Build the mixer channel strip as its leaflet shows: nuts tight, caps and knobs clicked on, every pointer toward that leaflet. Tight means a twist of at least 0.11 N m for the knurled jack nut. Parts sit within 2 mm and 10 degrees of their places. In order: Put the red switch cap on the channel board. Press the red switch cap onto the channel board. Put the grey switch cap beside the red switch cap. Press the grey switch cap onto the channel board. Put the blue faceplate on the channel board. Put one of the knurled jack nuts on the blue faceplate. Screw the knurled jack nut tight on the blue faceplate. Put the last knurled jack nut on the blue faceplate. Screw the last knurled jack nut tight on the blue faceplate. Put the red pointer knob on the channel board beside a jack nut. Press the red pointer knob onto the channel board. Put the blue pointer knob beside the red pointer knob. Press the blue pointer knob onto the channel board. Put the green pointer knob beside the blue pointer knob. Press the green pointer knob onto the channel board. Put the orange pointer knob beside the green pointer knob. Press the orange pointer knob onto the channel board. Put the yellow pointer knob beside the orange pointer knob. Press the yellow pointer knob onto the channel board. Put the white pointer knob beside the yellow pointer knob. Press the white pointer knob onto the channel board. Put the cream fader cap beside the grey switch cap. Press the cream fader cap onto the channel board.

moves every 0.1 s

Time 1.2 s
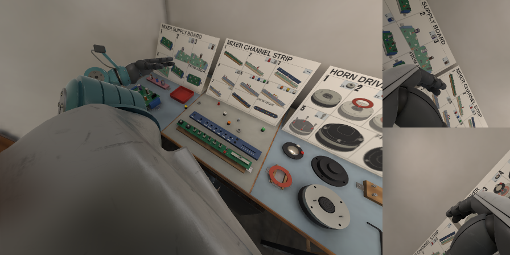C553 R598546267448490585586497552096t515488623i521606624m504606625e574598164 L481557361598483489484469407096t515512623i521394624m504394625e418591279 E558554

hold
R500497500 L500498500
R499491500e501490497 L499492500e500494501
R499483499e501480495 L499484500e500487501
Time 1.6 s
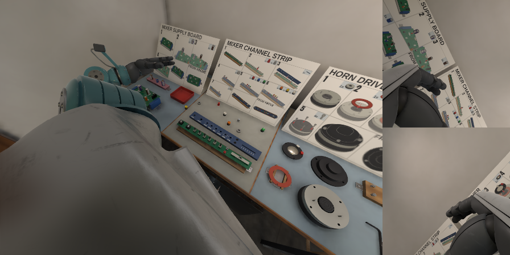C553 R598546268448490585586497552096t515488623i521606624m504606625e575599164 L481557361598483489484469406096t515512623i521394624m504394625e418592279 E558554

R499477499e501474495 L499477499e499482502
R499473500e503473498 L500473499e497480503
R500474500e502474499 L500474500e496479503
R501478500e500476498 L500478500e497480501
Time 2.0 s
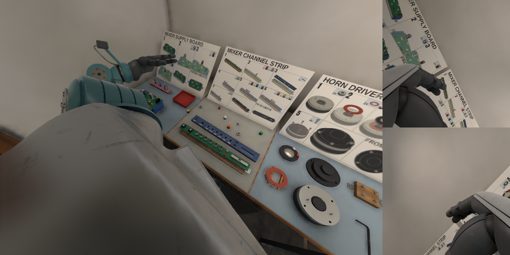C553 R601544269448490585586497552096t515488623i521606624m504606625e578596165 L484555362598483489484469406096t515512623i521394624m504394625e419592282 E558554

R501481500e499477497 L500480500e499481501
R500480500e499476497 L501480500e499481501
R500480500e499476498 L501480501e499480501
R500479500e499476498 L500479501e498480501
